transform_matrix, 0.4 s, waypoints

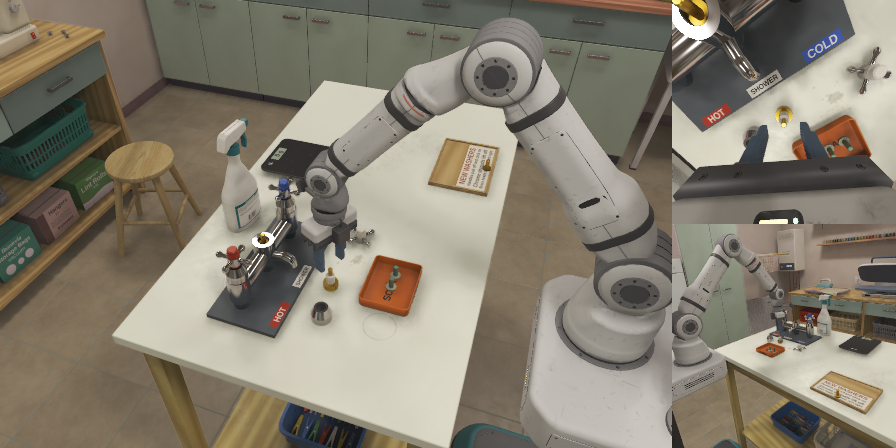R 593 -16 89, 1 0 -100, -45 -89 0, 45. Base. Camera 279 728 900, 28 -70 -66, -93 -36 -1
matrix: 0.894 -0.448 0.008 0.593 -0.448 -0.894 0.001 -0.016 0.006 -0.004 -1.000 0.089; gripper: 0.045
base: 0.000 0.000 0.000

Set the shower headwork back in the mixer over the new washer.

matrix: 0.894 -0.448 0.008 0.593 -0.448 -0.894 0.001 -0.017 0.006 -0.005 -1.000 0.023
